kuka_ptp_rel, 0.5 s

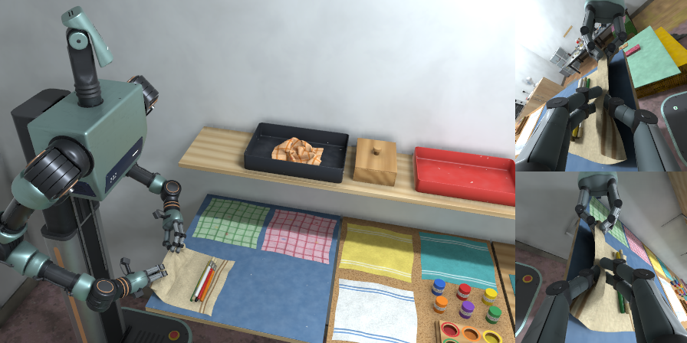R joints -46 5 113 81 -59 -63, 223 -58 847, 36 85 -38, 72 0 69, 0, tips 0 -6 144, 12 6 146, -12 6 146. L joints -46 4 113 80 -59 -63, 223 53 846, 37 -85 -38, -72 0 -69, 0, tips 0 6 143, 12 -6 145, -12 -6 145. Torso joints 781. Base. Camera 759 -1010 1975, -19 80 -56, 97 24 2

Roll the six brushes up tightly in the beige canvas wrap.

R: PTP_REL {A1 -1.18, A2 -0.98, A3 -7.97, A4 9.47, A5 1.86, A6 -20.16}
L: PTP_REL {A1 -1.08, A2 -0.73, A3 -7.98, A4 9.56, A5 1.90, A6 -20.07}
L: GRIP(0.2)
